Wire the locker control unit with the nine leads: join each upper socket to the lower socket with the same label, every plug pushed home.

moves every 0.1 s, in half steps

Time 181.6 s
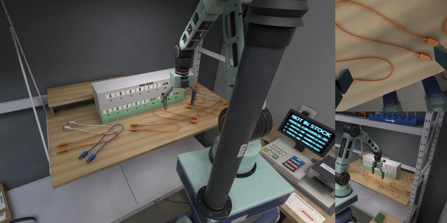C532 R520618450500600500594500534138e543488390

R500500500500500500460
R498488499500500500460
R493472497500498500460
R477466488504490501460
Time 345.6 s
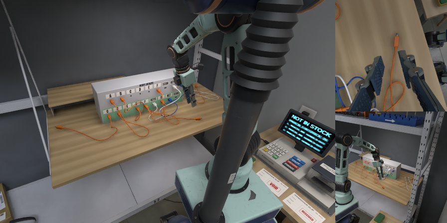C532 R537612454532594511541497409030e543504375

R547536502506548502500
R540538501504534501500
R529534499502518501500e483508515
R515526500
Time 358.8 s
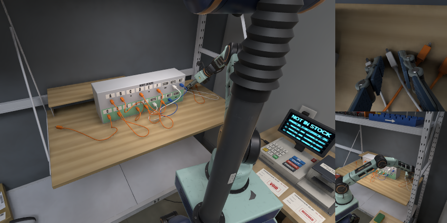C532 R542635541448576538559500580030e571546434

hold
hold
R499506497
hold
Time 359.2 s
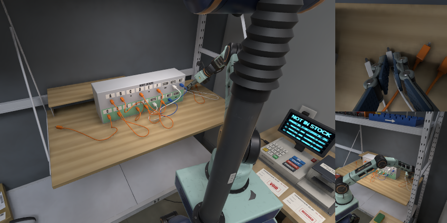C532 R542635542448576538560500580010e571547435

hold
hold
hold
R500492496
R504478491
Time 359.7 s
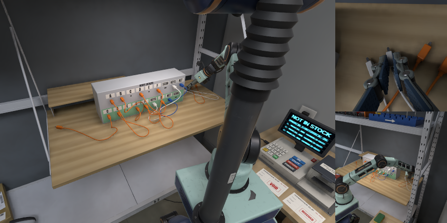C532 R542634541448577538559501580010e571546434

R510464480
R519458464500504500500
R526460446500510500500e501430449
R535464430498514499500
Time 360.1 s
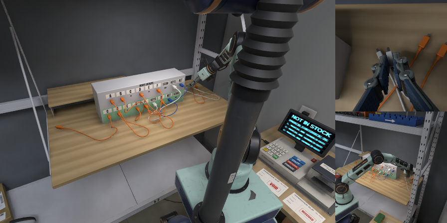C532 R546626532450576541564500577010e572535427

R540472417496518499500
R538478412491522501500
R525486417477526508500
R512494427463530517500
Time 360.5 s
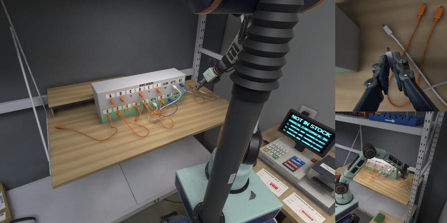C532 R553621515455578543575507566010e572521412

R500502435459536520500
R490504438463542517500
R483506441470546511500
R474510446475550509500
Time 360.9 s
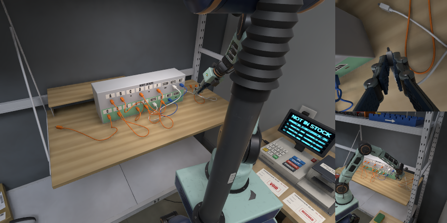C532 R550622500457583537589533530010e567515405

R468514451481550514500
R465514454486544524500
R466514461487528538500
R470512468488512551500
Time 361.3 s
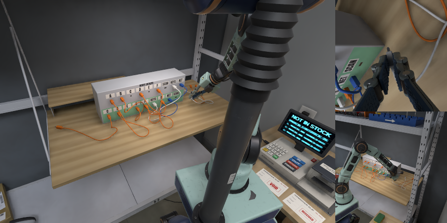C532 R542625491450577540584554501010e565511399

R472510478492500557500
R477504482493492560500
R480502485493488560500
R484504487492486557500
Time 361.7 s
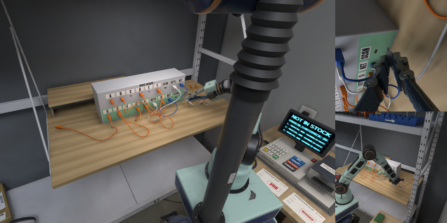C532 R537627487420551533554584500010e578520409

R482504486492482557500
R482504486490482556500
R480506485491482550500
R479510487492484540500
